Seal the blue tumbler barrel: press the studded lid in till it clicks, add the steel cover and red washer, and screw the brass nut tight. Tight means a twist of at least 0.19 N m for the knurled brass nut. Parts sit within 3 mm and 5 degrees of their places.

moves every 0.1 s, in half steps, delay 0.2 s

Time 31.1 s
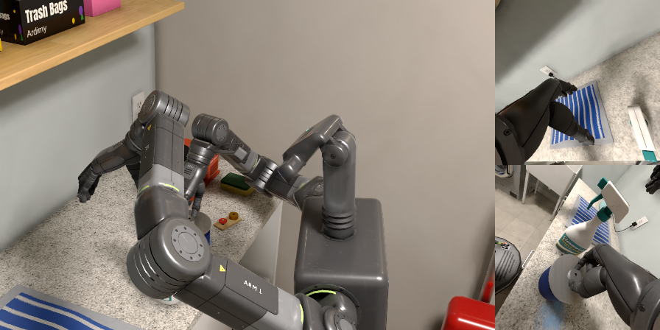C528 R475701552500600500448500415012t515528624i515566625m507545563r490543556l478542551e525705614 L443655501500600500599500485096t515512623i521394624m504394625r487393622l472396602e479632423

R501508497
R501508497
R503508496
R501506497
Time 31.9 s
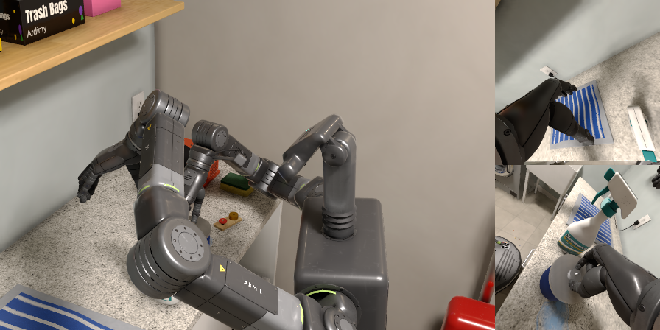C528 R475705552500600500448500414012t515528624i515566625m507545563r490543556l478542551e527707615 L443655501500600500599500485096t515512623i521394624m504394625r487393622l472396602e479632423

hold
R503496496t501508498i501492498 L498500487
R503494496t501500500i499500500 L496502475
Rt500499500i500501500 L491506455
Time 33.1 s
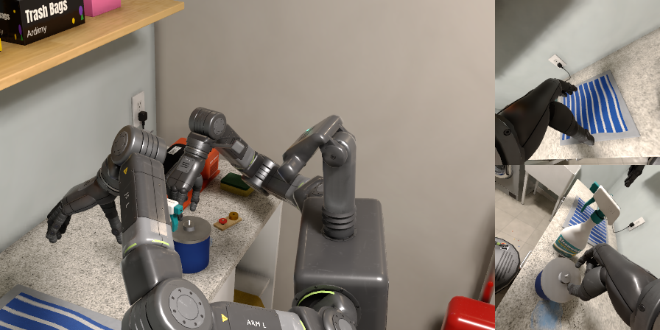C528 R473697553500600500448500415023t514521624i516573625m507543567r490542558l478541553e522703614 L436660474500600500599500485096t515512623i521394624m504394625r487393622l472396602e481641399

R436490532r500500502l500500502 L489508456
R447494524r500500502 L496502470
R461496520r500500502l501499502 L499502480
R475498513r500500502l500500501 L500498491
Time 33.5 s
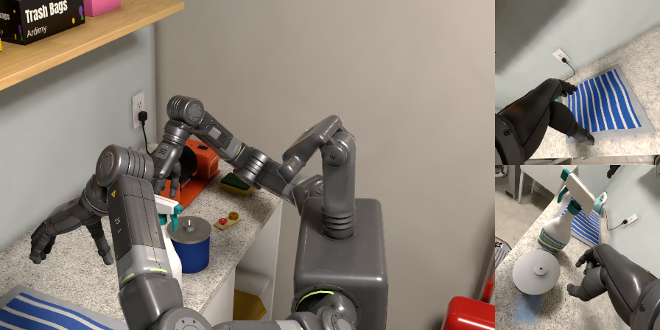C528 R458692560501600500448500414025t515519624i515575625m507544574r490541563l478540558e516697612 L432663461500600500599500485096t515512623i521394624m504394625r487393622l472396602e483645390

R486498507l500500501
R495498503
hold
hold
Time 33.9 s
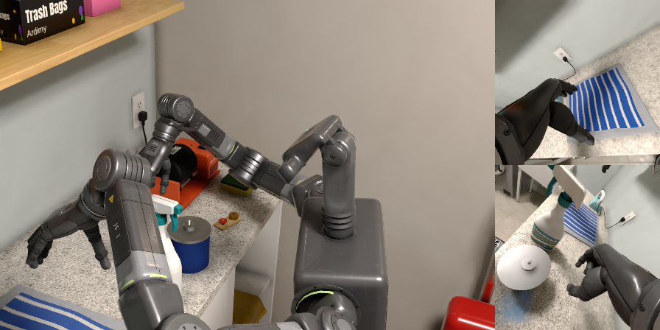C528 R453692563500600500448500414026t515519624i515575625m507544574r490541565l478539559e513696610 L432663459500600500599500485096t515512623i521394624m504394625r487393622l472396602e484647388

hold
hold
L504498498
L505496497
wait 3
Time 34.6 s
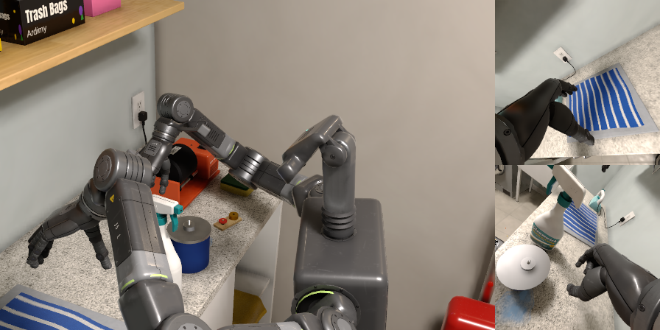C528 R453692563500600500448500414026t515519624i515575625m507544574r490541566l478539559e513696610 L432663459500600500599500485096t515512623i521394624m504394625r487393622l472396602e484646388

B500500499
B500502492
B500505480
R501496497 B501508465
R501496497 B502511451
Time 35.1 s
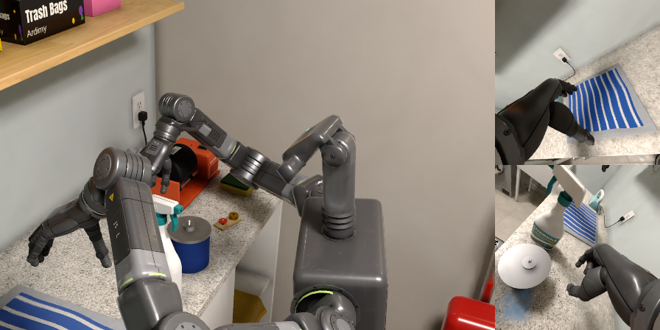C528 R454692564500600500447500415026t515519624i515575625m507544574r490541566l478539559e514696610 L432662460500600500599500483096t515512623i521394624m504394625r487393622l472396602e483646389

B502514440
B502515433
B502516429
B502516428
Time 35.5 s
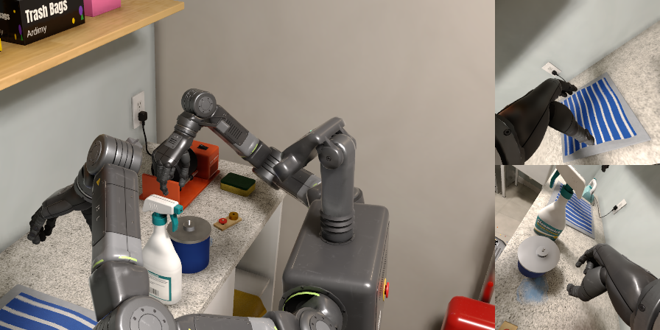C528 R463692573500600500436500423026t515519624i515575625m507544574r490541566l478539559e530696611 L428662473500600500596500471096t515512623i521394624m504394625r487393622l472396602e469646396

B502516429
B502515434
B502514442
B501511453
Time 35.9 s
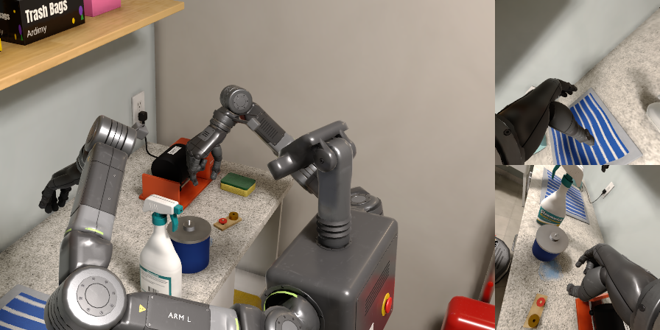C528 R484692587500600500420500440026t515519624i515575625m507544574r490541566l478539559e555696608 L426662498500600500586500449096t515512623i521394624m504394625r487393622l472396602e450646411

B501507466
B500504480
hold
hold
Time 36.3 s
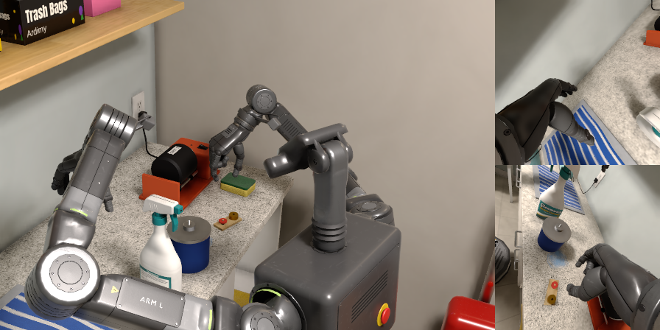C528 R497692592500600500413500451026t515519624i515575625m507544574r490541566l478539559e572696603 L427662512500600500578500438096t515512623i521394624m504394625r487393622l472396602e438646424

hold
hold
R501502498500504500500t500501500
R501506498500510500500t500502500i500499500
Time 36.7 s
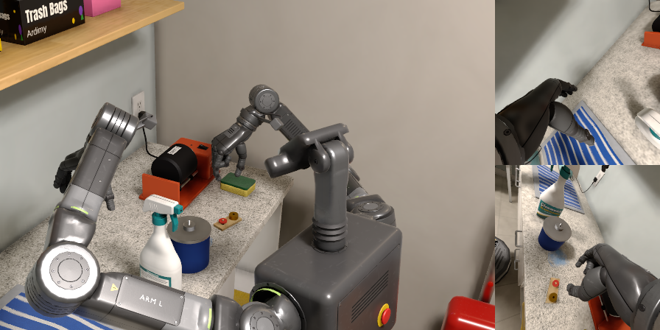C528 R497692592500600500412500452026t515519624i515575625m507544574r490541566l478539559e573696603 L428662512500600500578500438096t515512623i521394624m504394625r487393622l472396602e438646425

R500512500500518500500t500507499i500493499m500500499r500500499l501500499
R500518500500524500500t499500500i499500500m499500500r500499501l501500500
R500526500500532500500t500506499i500495499m500500499r500499500l500500499
R500530500500538500500t500498501i500502501m500500501r500500501l500500501
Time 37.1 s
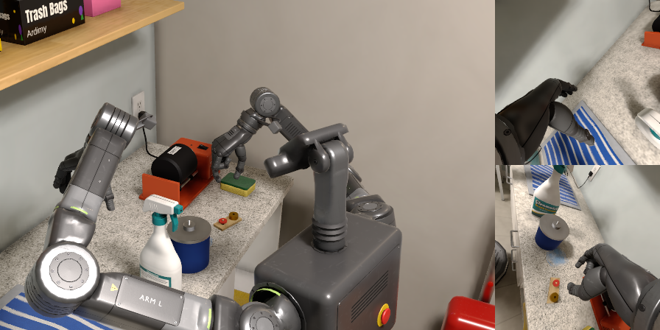C528 R497694592500600500409500460020t515523624i515571625m507544574r490541565l479539559e574697603 L428662512500600500578500438096t515512623i521394624m504394625r487393622l472396602e438646425

R499532502502540501500t501505500i501495500m500500499r500500499l500500499
R499532502502540501500t500497501i500502501m500500501r500500501l500500501
R499532502500540500500
R500532500500540500500
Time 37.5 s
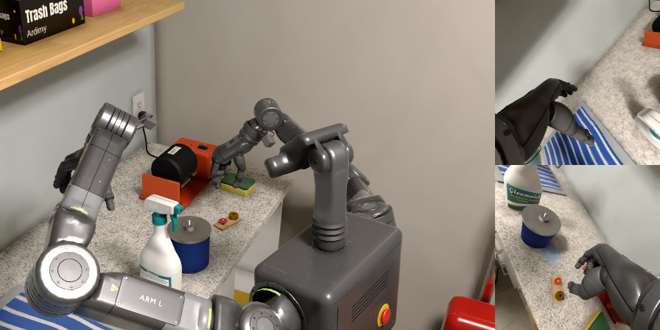C528 R497700593500600500402500482019t515523624i516571625m506544574r490540566l479539559e580699602 L428662512500600500578500438096t515512623i521394624m504394625r487393622l472396602e438646425

R500532500500540500500
R499532502500540500500r500500499
R497530501500538500500
R498530499500538500500
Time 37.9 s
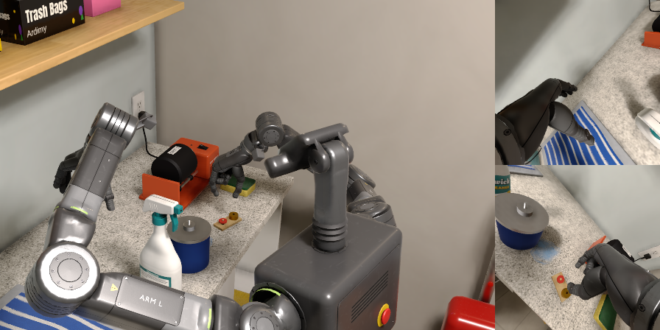C528 R496708593500600500401500514022t515521625i515573626m506544574r490540567l478539560e584702602 L428662512500600500578500438096t515512623i521394624m504394625r487393622l472396602e438646425

R500526500502534501500
R500524500502530501500
R500518500501524498500
R500514500501518498500
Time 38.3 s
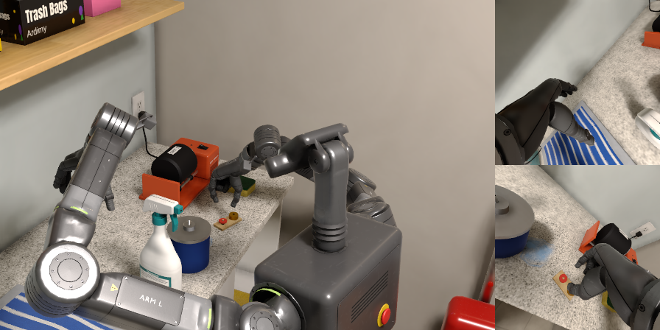C528 R496713594500600500407500536022t515521625i515573626m506544574r490540566l478539560e585704601 L428662512500600500578500438096t515512623i521394624m504394625r487393622l472396602e438646425

R500508500500512500500
R501504498500508500500
hold
R501500498
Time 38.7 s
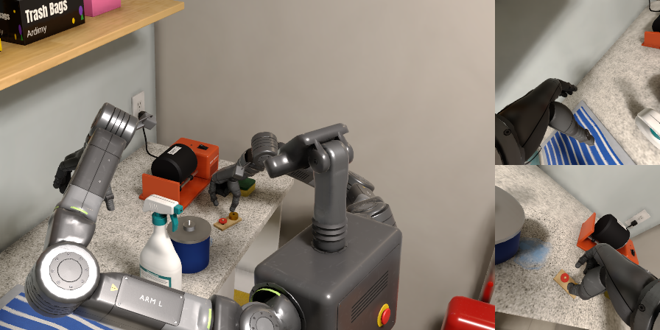C528 R496717594500600500413500550022t515521625i515573626m506544574r490540566l478539560e584706601 L428662512500600500578500438096t515512623i521394624m504394625r487393622l472396602e438646425

hold
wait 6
R503498499
hold
hold
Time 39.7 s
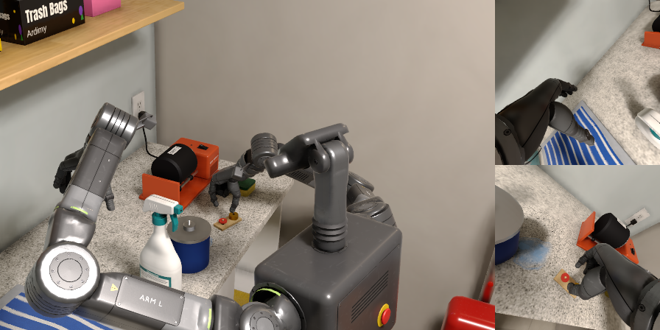C528 R496717594500600500414500550022t515521625i515573626m506544574r490540566l478539560e584706601 L428662512500600500578500438096t515512623i521394624m504394625r487393622l472396602e438646425

hold
R499508497
R498520499
R498532499
R498538499
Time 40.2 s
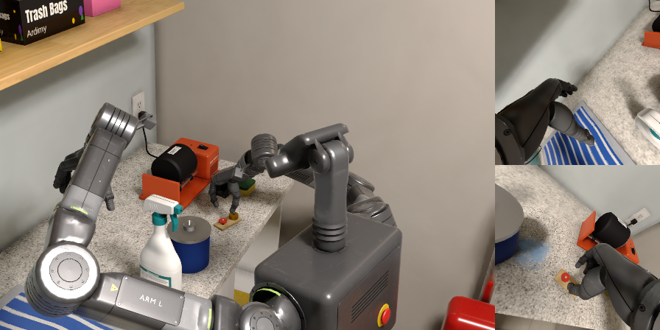C528 R496719594500600500414500550022t515521625i515573626m506544574r490540566l478539560e585706600 L428662512500600500578500438096t515512623i521394624m504394625r487393622l472396602e438646425

R501536498
R502528497t500504500i500496500
R501518498t500506500i500494500
R499510497
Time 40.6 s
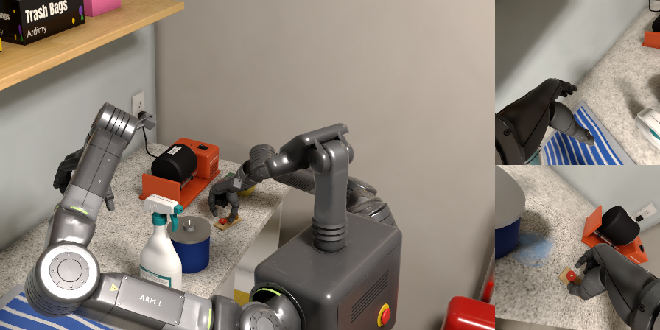C528 R495726594500600500414500550022t515521625i515572626m506544574r490540566l478539560e587709599 L428662512500600500578500438096t515512623i521394624m504394625r487393622l472396602e438646425

Rt500505500i500494500
Rt500505500i500495500
Rt500504499i500496499l500500499
Rt501508498i501492498m500500497r500501498l500500497
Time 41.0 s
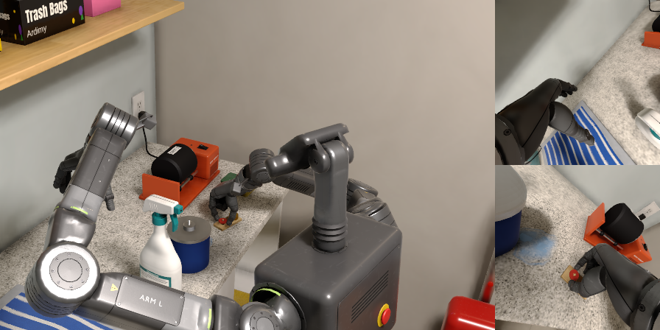C528 R495729594500600500414500550012t515528625i516565626m506544574r490540566l478539560e588710599 L428662512500600500578500438096t515512623i521394624m504394625r487393622l472396602e438646425

Rt501509497i501491497r500500497l501500497
Rt500508498m500500497r500500497
Ri501491498m500500497r500500497l501501498
R501494498i501492498m500500497r500500497l501501498
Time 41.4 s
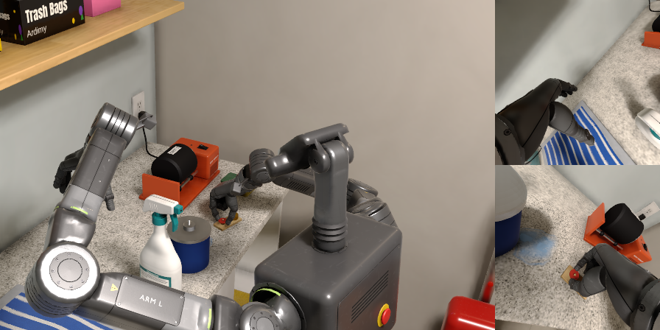C528 R495729594500600500414500550008t516530624i516563625m506544572r490540564l479539557e588710599 L428662512500600500578500438096t515512623i521394624m504394625r487393622l472396602e438646425

R501488498m500500497r500500497l500500498
R501474498500498500500m500500497r500500497l500500498
R501460496500494500500
R497444483500488500500m500500497r500501497l500501498
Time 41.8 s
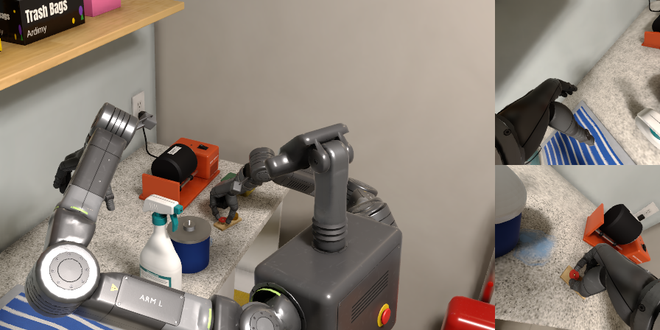C528 R495727594500600500414500550009t515530624i516563625m507544568r490540560l479540555e587710599 L428662512500600500578500438096t515512623i521394624m504394625r487393622l472396602e438646425

R492434466500480500500
R482428447500472500500m500500497l500501498
R476428431500468500500m500501498r499501499
R470432422500470500500
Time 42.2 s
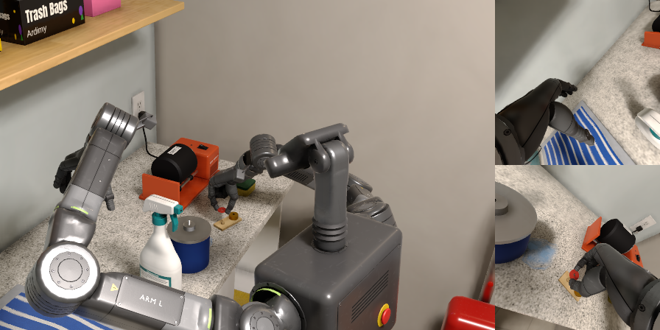C528 R494718591500600500410500543009t515530624i516563625m507544565r491541557l479541553e583707600 L428662512500600500578500438096t515512623i521394624m504394625r487393622l472396602e438646425

R466440415500474500500
R461450414500478500500m500500499r500502499l500501499
R460460416500482500500e420468490
R460468423498486499500e436456491
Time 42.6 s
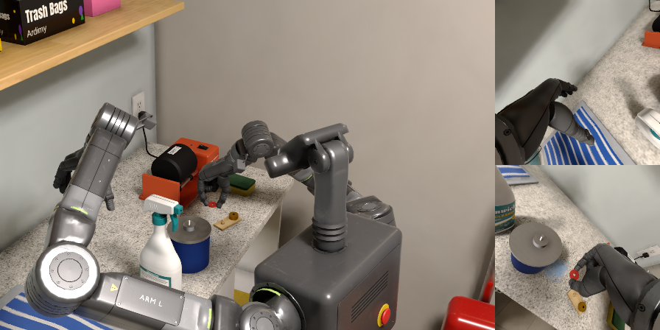C528 R487703574500600501402500521009t515530624i515563625m507545563r490542556l478541551e568702601 L428662512500600500578500438096t515512623i521394624m504394625r487393622l472396602e438646425

R463478430499490502500e445460489
R469484441499494502500e451476487
R476490453
R483492467500498500500
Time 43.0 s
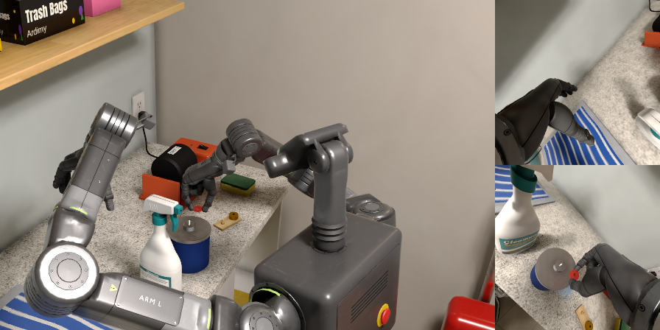C528 R479698559500600501401500512009t515530624i515563625m507545562r490543556l478542551e554694599 L427663512500600500578500438096t515512623i521394624m504394625r487393622l472396602e438646425

R490496479
R496496488
R501496496499500502500
hold
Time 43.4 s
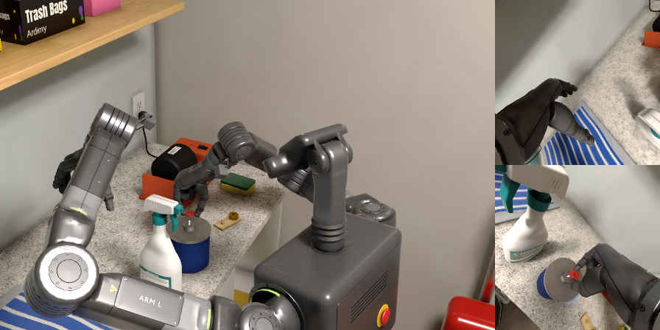C528 R475697552501600501401500511009t515530624i515563625m507545562r490543556l478542551e546692596 L427662512500600500578500438096t515512623i521394624m504394625r487393622l472396602e438646425

hold
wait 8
R503500499
R502504501
R502508501
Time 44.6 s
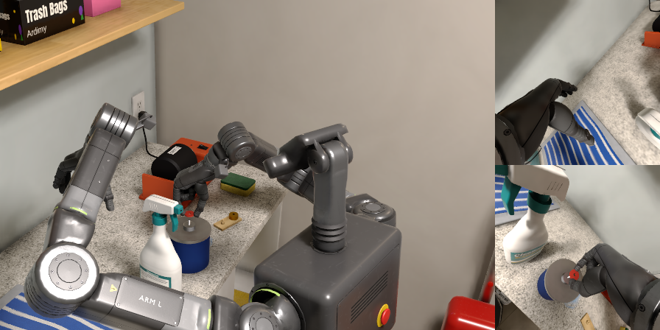C528 R475696552500600500401500511009t515530624i515563625m507545562r490543556l478542551e546692596 L427662512500600500578500438096t515512623i521394624m504394625r487393622l472396602e438647425

R502508504
R502508504
R502508501
R502510501
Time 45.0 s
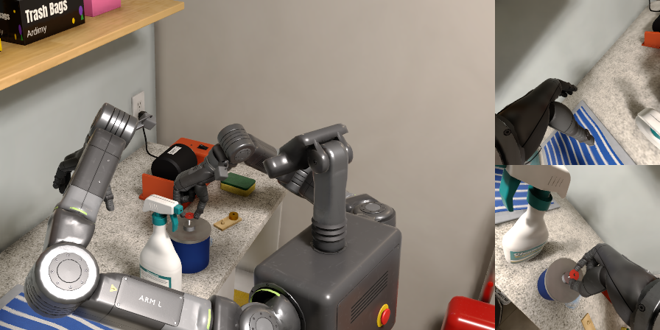C528 R475698553500600500401500511009t515530624i515563625m507545562r490543556l478542551e547693596 L427662512500600500578500438096t515512623i521394624m504394625r487393622l472396602e438647425

R503510499
R503510499
R503508499
R502508501
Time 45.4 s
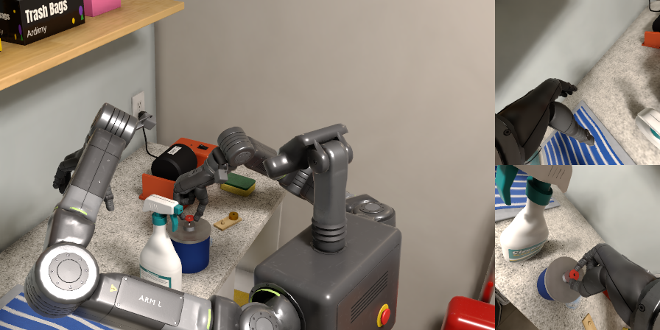C528 R475700553500600500401500511009t515530624i515563625m507545562r490543556l478542551e548695596 L427662512500600500578500438096t515512623i521394624m504394625r487393622l472396602e438647425

R502508501
hold
R503500499
hold
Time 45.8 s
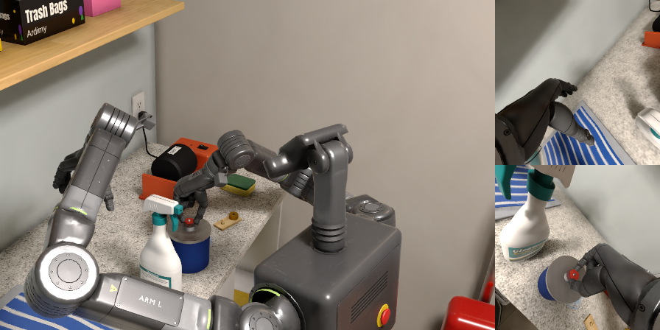C528 R475702553500600500401500511009t515530624i515563625m507545562r490543556l478542551e548696596 L427662512500600500578500438096t515512623i521394624m504394625r487393622l472396602e438647425

hold
Rt500504499i500496499
Rt501500500i500499500
Rt500499500i500501500
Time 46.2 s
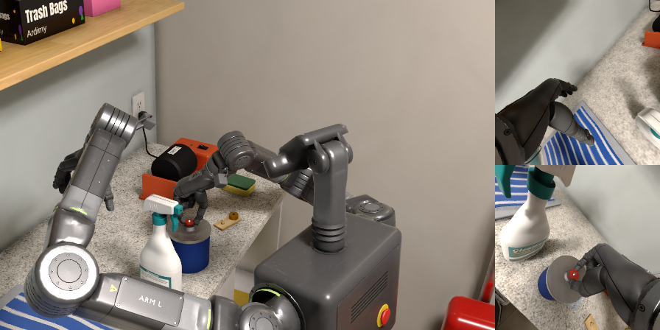C528 R475703553500600500401500511009t515530624i515563625m507545562r490543556l478542551e548696596 L427662512500600500578500438096t515512623i521394624m504394625r487393622l472396602e438647425

Rt500498500i500502500
Rt499498500i500502500
Rt499497500i500503500
Rt500494500i500507500m500499504r500498504l500498503
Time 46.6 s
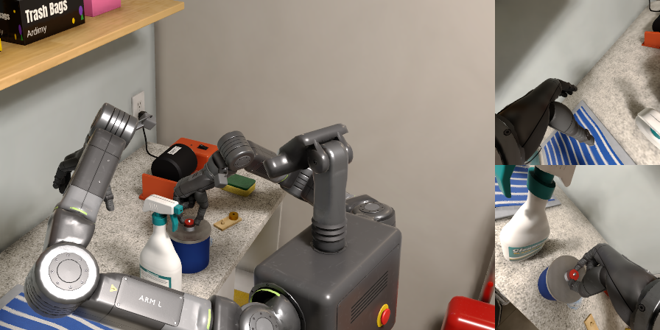C528 R475703553500600500401500511012t516528624i515565626m507545562r490543556l478542550e548696596 L427662512500600500578500438096t515512623i521394624m504394625r487393622l472396602e438647425

Rm500499506r500499503l500499503
Rt500496500m500500506r500498507l501498506
Rm500500506r500500504l501499503
Rm499500506r500500504
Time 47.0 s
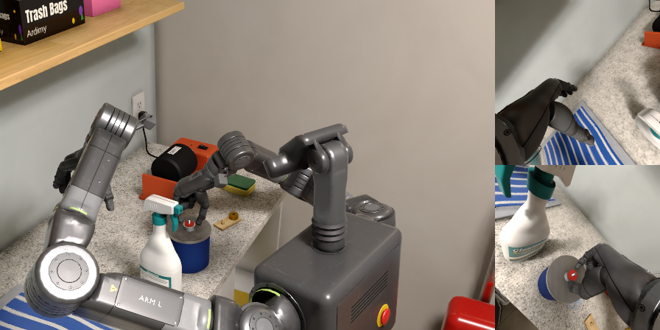C528 R475703553500600500401500511018t515524624i515570626m507544565r490542558l478541552e548696596 L427662512500600500578500438096t515512623i521394624m504394625r487393622l472396602e438647425

Rr500500502l500500502
R503492499r500500502
R503482499m500500501
R505464503r500499501l500500502
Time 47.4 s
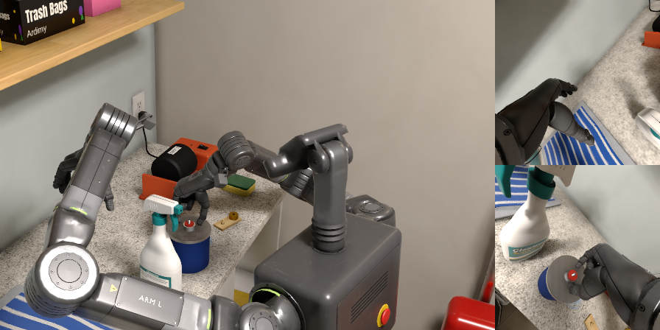C528 R475703553500600500401500511022t515522624i515573626m506543573r490541563l478540556e548696596 L427662512500600500578500438096t515512623i521394624m504394625r487393622l472396602e438647425

R509446511r500499501e499462504
R512446518r500499501e512454511
R514460522l501499501e523460513
R513480516r500500501e519478511
